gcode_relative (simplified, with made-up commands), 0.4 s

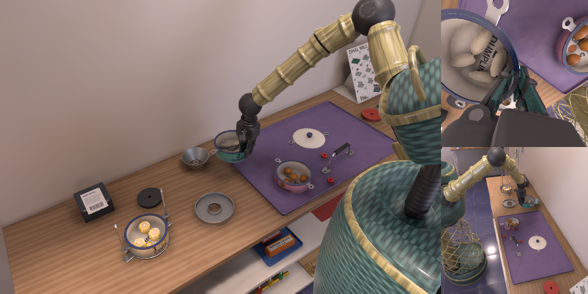R 716 -184 153, 6 1 -100, -98 -18 -6, 11. Base. Camera -46 583 1087, 59 -49 -65, -65 -76 -3

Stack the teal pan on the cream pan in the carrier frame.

G91 G1 X-12.0 Y90.4 Z32.7 A0.2 B-0.3 C2.7 S0.3
